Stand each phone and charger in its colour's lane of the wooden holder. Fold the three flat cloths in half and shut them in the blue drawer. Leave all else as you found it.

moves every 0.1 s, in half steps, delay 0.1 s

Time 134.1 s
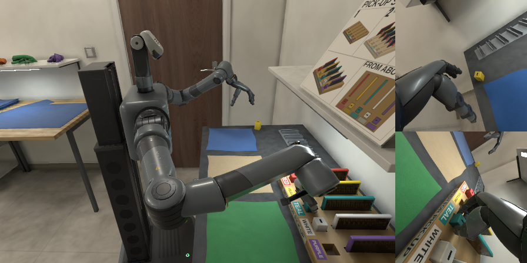C527 R578638375539592499501501600025t516526623i525567624m506566625r486542556e476594338 L554613544499600500401500485096t517513622i529394623m506393625r482393621e465612580

hold
hold
hold
R500500500
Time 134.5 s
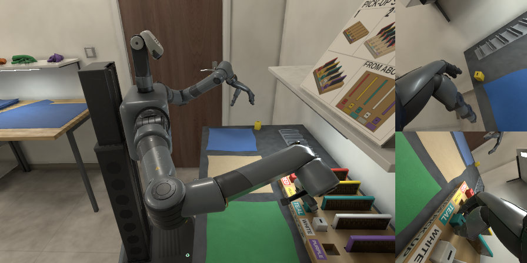C527 R578638375539592499501501600025t516526623i525567624m506566625r486542556e476594338 L555613544499600500401499485096t517513622i529394623m506393625r482393621e465612580

hold
Rt501515496i500493498m500491497
Rt500506499i500497499m500497499
Rt500499500i500501500m500501500
Rt500499500
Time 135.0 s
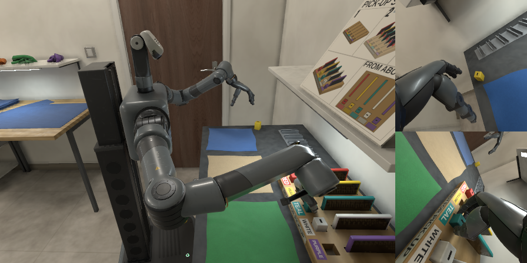C527 R578638375539592499501501600026t516524624i525568624m506567625r486542556e476594338 L555613544499600500401499485096t517513622i529394623m506393625r482393621e465612580

Rt500499500i500502500m500502500
Rt500498500i500503500m500502500
Rt500495500i501505500m500506500r500500501
Rt501492500i501508501m500509500r500499505
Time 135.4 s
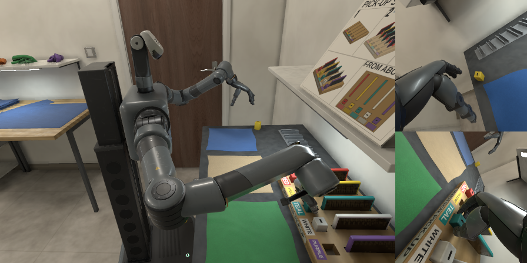C527 R578638375539592499501501600032t516522624i526571624m506570625r486542556e476594338 L555613544499600500401499485096t517513622i529394623m506393625r482393621e465612580

Rt501494500i501506500r500497506
Rr500498507
Ri500503500r500499505
Ri500501500r500500504
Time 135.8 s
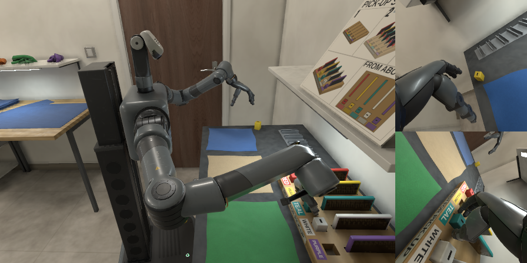C527 R578638375539592499501501600045t517516624i526577624m506578625r487540564e476594338 L555613544499600500401499485096t517513622i529394623m506393625r482393621e465612580

hold
hold
R496490500 L499500502
R490478501 L495500504
R484464504 L492500507
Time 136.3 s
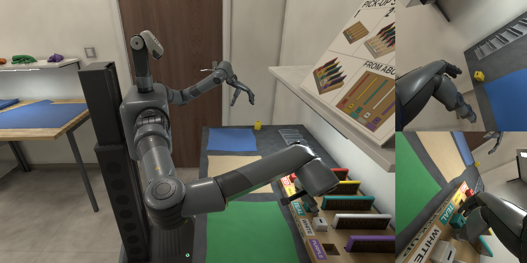C527 R578637375539592499501501600045t517516624i526577625m506578625r487540566e475593338 L554613544499600500401499485096t517513622i529394623m506393625r482393621e464612580

R480458511 L491500508
R477464535 L490498510
R477476563e497476498 L487498511
R480486583 L485500514
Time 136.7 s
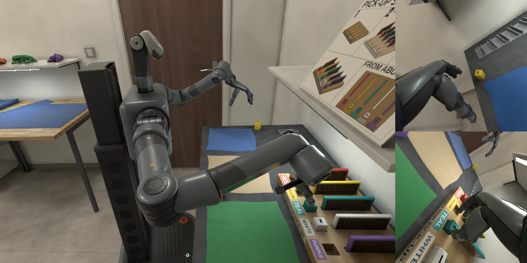C527 R574629380539592499501501600045t517516624i526577625m506578625r487540566e472589337 L552613546500600500401500485096t517513622i529394623m506393625r482393621e462612581

R482490591 L484500516
R487492594500504500500 L484500516
R491496596500506500500 L485500514
R497498597502508501500 L485500514
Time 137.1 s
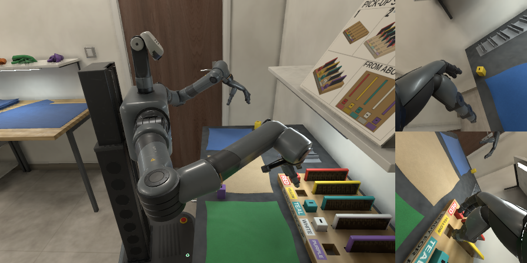C527 R570627400539592497503502600045t517516624i526578625m506578625r487540566e476585337 L549613549500600500401500485096t517513622i529394623m506393625r482393621e458613582

R501500595502512501500 L485502514
R502500596502512501500 L485502514
R502500596502512501500 L483500513
R501500598502512501500 L483500513
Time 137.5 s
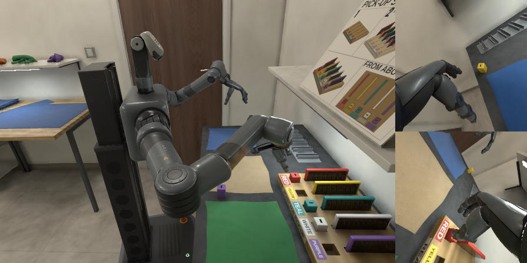C527 R570627418538592494511502599045t517516624i526578625m506578625r487540566e484588340 L546613552500600500401500485096t517513622i529394623m506393625r482393621e455614582

R501502598503512499500 L484498516
R501500598503512499500 L484500516
R501500595502512501500 L484500516
R501500595502512501500 L485500514
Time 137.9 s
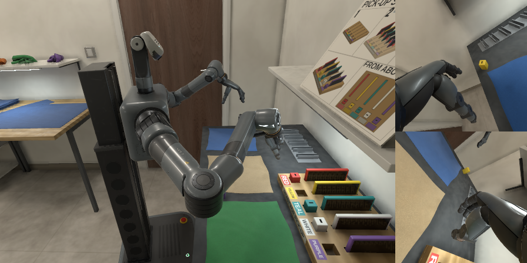C527 R570627441536593491521501598045t517516624i526578625m506578625r487540566e501600352 L542613556499600501401500485096t517513622i529394623m506393625r482393621e450615583

R502502596502512501500 L485500514
R502502596502512501500 L485500514
R501500595502512501500 L484500516
R501500595500512500500 L482500515
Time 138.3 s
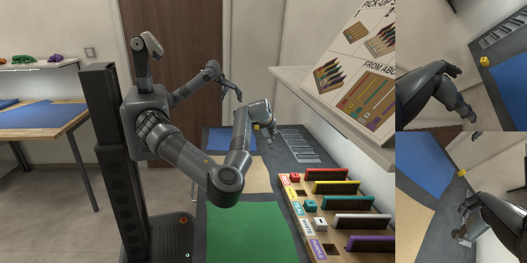C527 R571628462534593489530501596045t517516624i526578625m506578625r487540566e514606367 L539613559499600500401500485096t517513622i529394623m506393625r482393621e446617582

R501500598500512500500 L483500513
R501500598503512499500 L485500514
R502500596503512499500 L485502514e479502497
R501502595502512501500 L482500515e479502497
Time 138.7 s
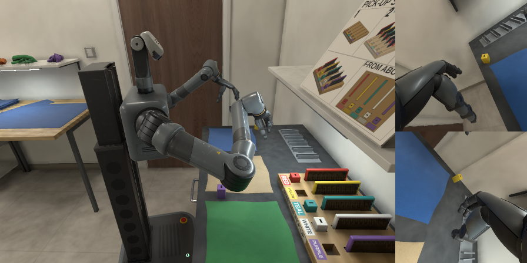C527 R571628483533593486539501592045t517516624i526578625m506578625r487540566e524607387 L535613562499600500401500485096t517513622i529394623m506393625r482393621e442618582

R501500595502512501500 L482500515
R501502595500512500500 L483502513
R502502596500512500500 L485500514
R501502591502510501500 L485500514
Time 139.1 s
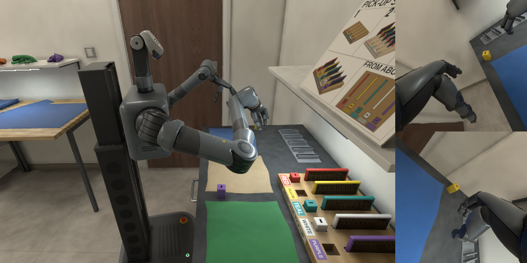C527 R571628503531594482547501588045t517516624i526578625m506578625r487540566e528605408 L531613565499600501401499485096t517513622i529394623m506393625r482393621e438619581

R500500583503510499500 L486498513
R501500574503510499500 L487498511
R502502568502508501500 L490500510
R503504562502506501500 L491500508
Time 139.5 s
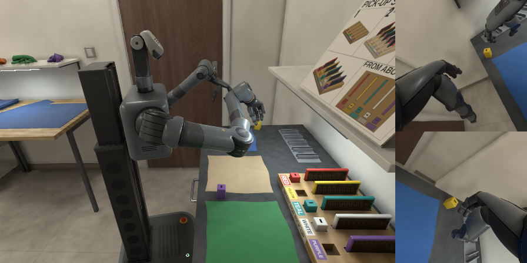C527 R571628521529594481554501584045t517516624i526578625m506578625r487540566e527602425 L528613568499600501401499485096t517513622i529394623m506393625r482393621e436620580

R503506555502506501500 L491500508
R504510544 L492500507
R506514538501502498500 L493498505
R505516531 L495498504
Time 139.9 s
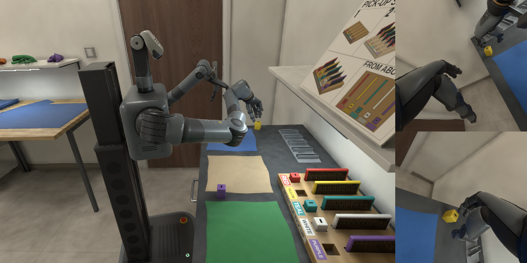C527 R572630532528594480557501582045t517516624i526578625m506578625r487540566e524600436 L527613570499600500401499485096t517513622i529394623m506393625r482393621e435621580

R506516522 L495500504
R505512515
R503510511 L497500501
hold
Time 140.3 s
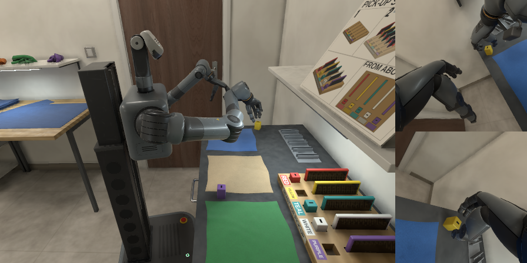C527 R573633536528594480557501582045t517516624i526578625m506578625r487540566e522600440 L526613570499600501401499485096t517513622i529394623m506393625r482393621e434621580

hold
hold
hold
R505504499
R508510498
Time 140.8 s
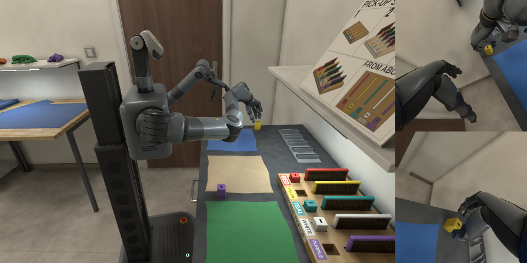C527 R573634537528594480557500582045t517516624i526578625m506578625r487540566e522600440 L526613570499600501401499485096t517513622i529394623m506393625r482393621e434622580

R509516496
R510518494502502501500
R510518494
R508516493
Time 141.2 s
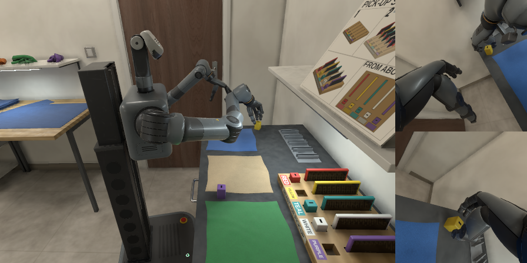C527 R576637536528594480558500582045t517516624i526578625m506578625r487540566e522601439 L526613570499600501401499485096t517513622i529394623m506393625r482393621e434622580

R506514497
R505510499
R503504499
hold
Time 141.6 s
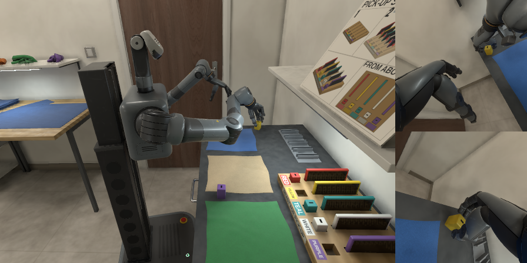C527 R577640535528594480558500582045t517516624i526578625m506578625r487540566e522602439 L526613570499600501401499485096t517513622i529394623m506393625r482393621e434621580

hold
Rt500505500i500495500m500494499
hold
Rt500505500m500494500
Rt500504500i500495500m500495500
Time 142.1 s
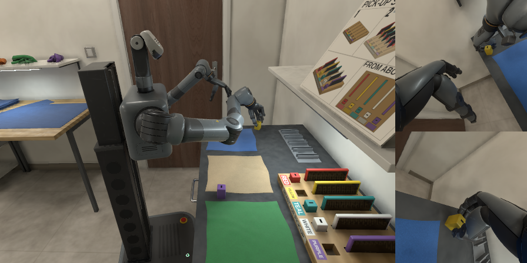C527 R577640535528594480558500582037t517520624i526573625m506573624r487540566e522602439 L526613570499600501401499485096t517513622i529394623m506393625r482393621e434621580

Rt500504500i500495500m500495500
Rt500504500m500495500
Rt500504500i500495500m500495500
Rt499500500i500495500m500499500
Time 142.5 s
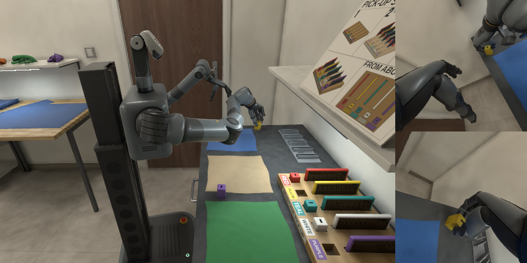C527 R577640535528594480558500582028t517523624i525568625m506567625r487540566e522602439 L526613570499600501401499485096t517513622i529394623m506393625r482393621e434621580

Rt500501500i500499500m500499500
Rt501509498i500498499m500496498
Rt502517496i500496498m500493497r500500497
Rt502522494i499492497m500490496
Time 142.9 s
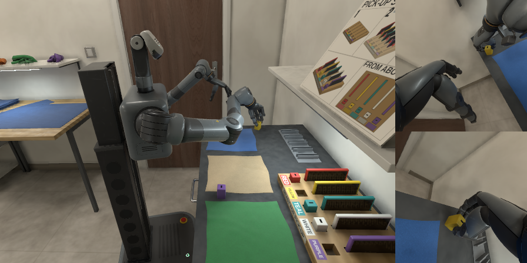C527 R577640535528594480558500582026t517524624i525567624m506566624r487540566e522602439 L526613570499600501401499485096t517513622i529394623m506393625r482393621e434622580

Rt502520495i499491498r500500497
Rr500500497
Rr500500497
hold
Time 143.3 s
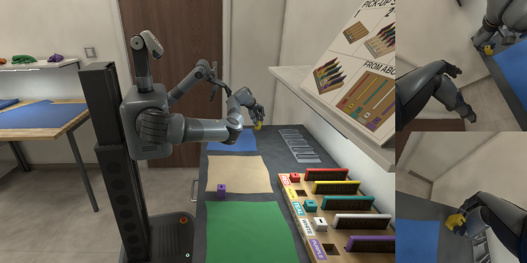C527 R577640535528594480558500582025t517526623i525567625m506566624r487540562e522602439 L526613570499600501401499485096t517513622i529394623m506393625r482393621e434621580

Rr500500497
R500494500
R498486499
R498474499r500501498
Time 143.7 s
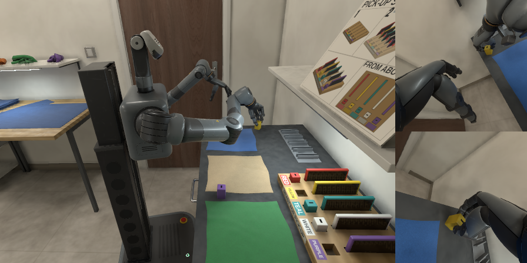C527 R577639535528594480558500582025t517526623i525567625m506566624r487540559e522602439 L526613570499600501401499485096t517513622i529394623m506393625r482393621e434621580

R501462498
R501456487500498500500
R497458468500496500500r500501499e519488463
R495468444500492500500
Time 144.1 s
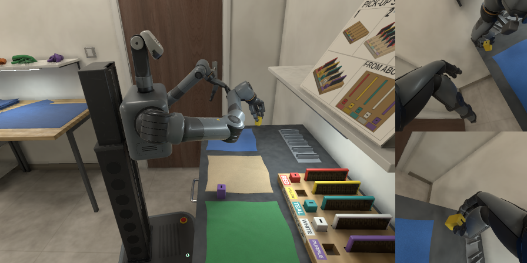C527 R577630532528594481556500583025t517526623i525567625m506566624r487541557e525599436 L526613571499600500401499485096t517513622i529394623m506393625r482393621e434622580

R494484423500488500500
R495498409500486500500 L500498500
R493500404499486502500
R492500405499486502500
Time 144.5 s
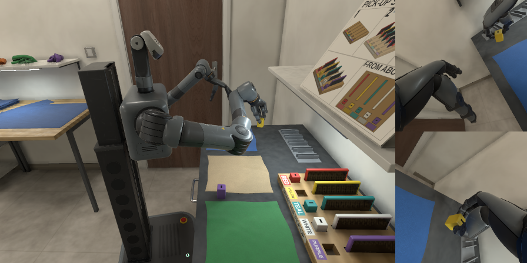C527 R575628514530594484548500588025t517526623i525567625m506566624r487542557e528604416 L526613570499600501401499485096t517513622i529394623m506393625r482393621e434622580

R493500404500486500500
R493500404500486500500e490510402
R493500404497486501500
R492500403497484501500
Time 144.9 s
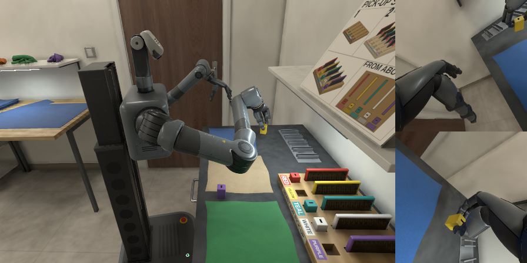C527 R574628494532594487539499592025t517526623i525567625m506566624r487542557e526607395 L526613570499600501401499485096t517513622i529394623m506393625r482393621e434621580

R492500403499484502500
R493500404499486502500
R493500404499486502500
R493500404500486500500
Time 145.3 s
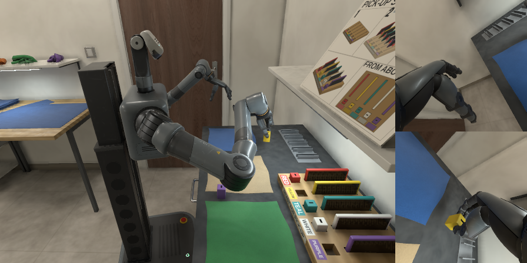C527 R572628474533594491528500596025t517526623i525567625m506566624r487542557e519607375 L526613570499600500401499485096t517513622i529394623m506393625r482393621e434621580

R493500404500486500500
R493500404499484502500
R493500404499484502500
R495500405500486500500
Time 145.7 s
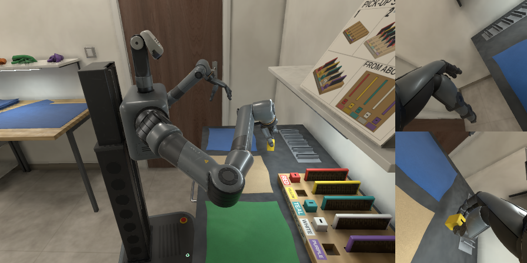C527 R571628453533594495517500599025t517526623i525567625m506566624r487542557e507603358 L526613570499600500401499485096t517513622i529394623m506393625r482393621e434621580

R493500404500486500500
R492498405497488501500
R494498406497490501500e444456454
R497500406499492502500
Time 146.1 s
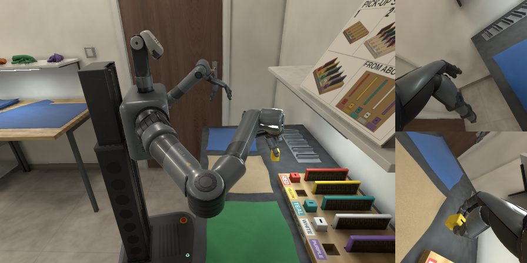C527 R569628433534594497507500600025t517526623i525567625m506566624r487542557e494596346 L526613570499600501401499485096t517513622i529394623m506393625r482393621e434622580

R496500407500496500500
R494500414
R496500419
R497500425499500502500
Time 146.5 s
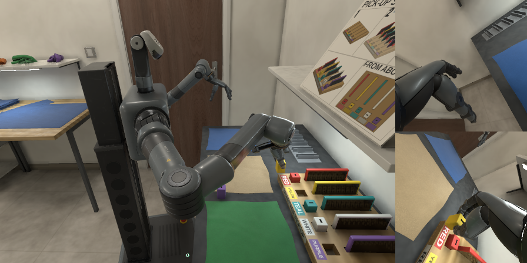C527 R569628414534594498505500600025t517526623i525567625m506566624r487542557e482587339 L526613570499600501401499485096t517513622i529394623m506393625r482393621e434622580

R497500429
R501500434e473478491
R506500441
R516500452
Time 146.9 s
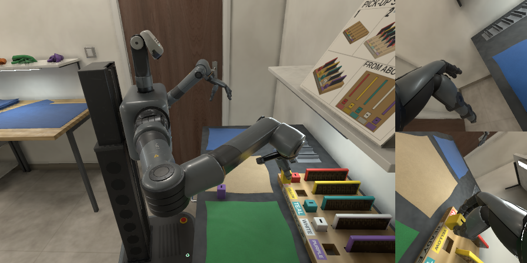C527 R569628400534594499505500600025t517526623i525567625m506566624r487542557e475583337 L526613570499600501401499485096t517513622i529394623m506393625r482393621e434621580

R527502465
R535500476
R534500485
R528502491
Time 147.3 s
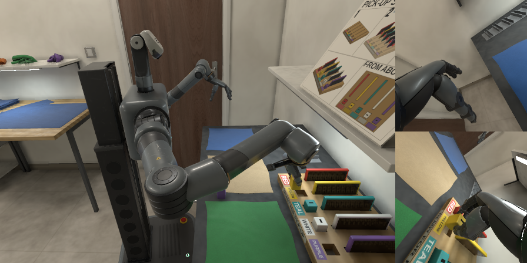C527 R575628394533594498505500600025t517526623i525567625m506566624r487542557e479587338 L526613570499600501401499485096t517513622i529394623m506393625r482393621e434621580

R523506492
R516508493
R506510497
R502508501
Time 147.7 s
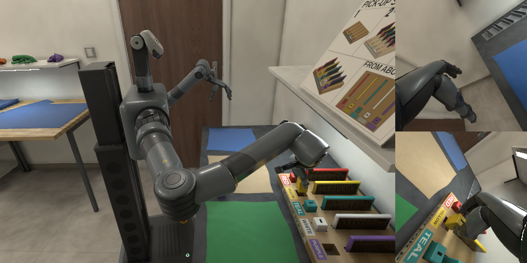C527 R579630393533594498505500600025t517526623i525567625m506566624r487542557e482590340 L526613570499600501401499485096t517513622i529394623m506393625r482393621e434621580

hold
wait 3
R498500499
R500504500500498500500
R501506498
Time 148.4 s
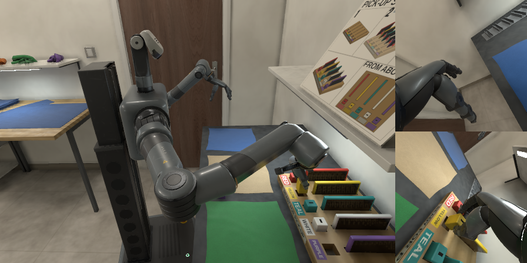C527 R579631393534594498505500600025t517526623i525567625m506566624r487542557e482590340 L526613570499600501401499485096t517513622i529394623m506393625r482393621e434621580

R503508499500496500500
R500508500
R500508500
R500508500t501519495i499490497m500491497r500501500
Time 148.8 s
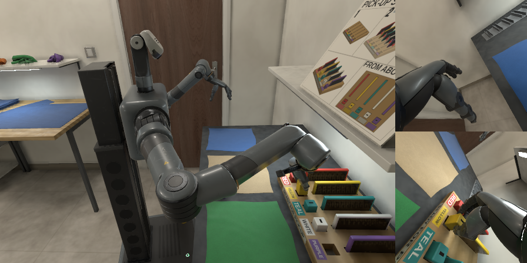C527 R579632393534594499503500600025t517526623i525567625m506566624r487542557e482591340 L526613570499600501401499485096t517513622i529394623m506393625r482393621e434621580

R500510500
R500510500
R500508500
R500508500
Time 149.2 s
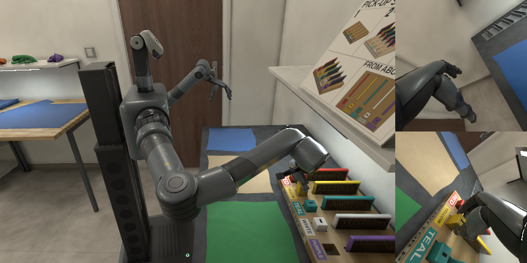C527 R579635393534594499503500600025t516526623i525567624m506566625r486543557e482592340 L526613570499600501401499485096t517513622i529394623m506393625r482393621e434621580

R500510500
R500510500
R500510500
R500508500
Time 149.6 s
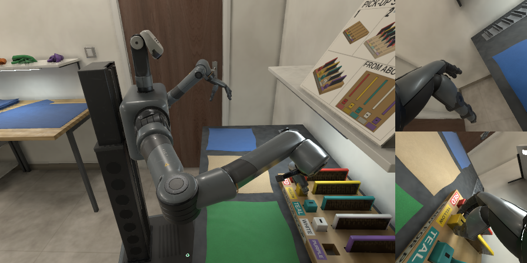C527 R579636393534594499503500600025t516526623i525567624m506566625r486543557e482593340 L526613570499600501401499485096t517513622i529394623m506393625r482393621e434621580

R500508500
R500508500
R500508500
hold
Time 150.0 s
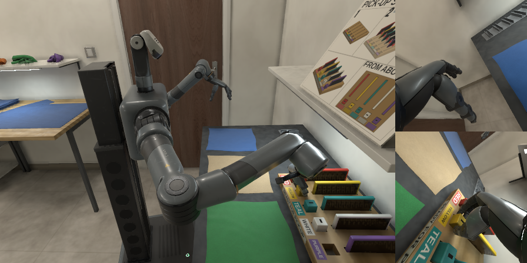C527 R579638393534594499503500600025t516525623i525567624m506566625r486543557e482594340 L526613570499600501401499485096t517513622i529394623m506393625r482393621e434621580

R498504499
R500500500
hold
hold
Rt503519495
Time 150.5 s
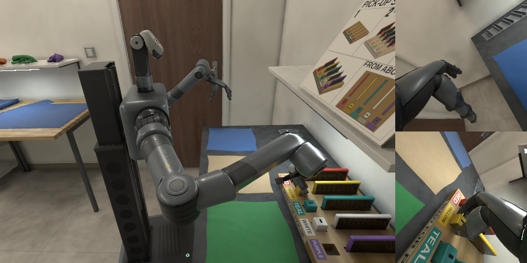C527 R579638393534594499503500600025t516525623i525567624m506566625r486543557e482594340 L526613570499600501401499485096t517513622i529394623m506393625r482393621e434621580

hold
hold
Rt501510498i500495499m500495499
Rt499500500i500499500m500500501
Rt500499500i500501500m500501500
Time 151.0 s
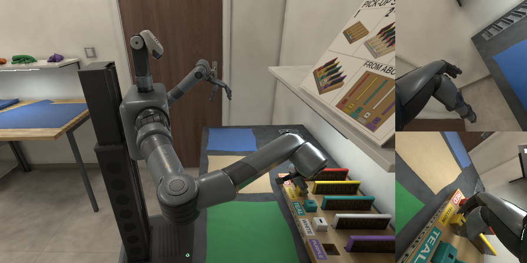C527 R579638393534594499503500600025t516525624i525567624m506567625r486543557e482594340 L526613570499600501401499485096t517513622i529394623m506393625r482393621e434621580

Rt500499500i500502500m500502500
Rt500499500i500503500m500502499
Rt500498500i500503500m500503500
Rt500492500i501508500m500509500r500499504
Rt501493500m500508500r500498506
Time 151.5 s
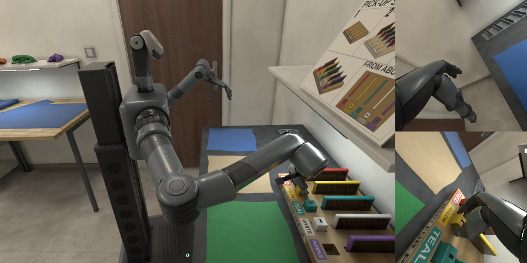C527 R579639393534594499503500600032t516522624i526570624m506570625r486543557e482594340 L526613570499600501401499485096t517513622i529394623m506393625r482393621e434621580

Rr500497507
Rr500499505
Ri500501500r500500504
hold
